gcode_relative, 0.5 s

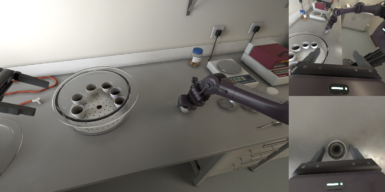R 598 -351 42, 44 -10 -89, -23 -97 0, 80. L 477 204 361, -7 -86 -50, -99 1 13, 110. Camera 135 -18 657, 68 -15 -72, -22 -98 0

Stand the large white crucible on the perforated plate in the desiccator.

T1 G91 G1 X0.1 Y-0.6 Z-0.2 A0.0 B0.0 C0.0 S49.0
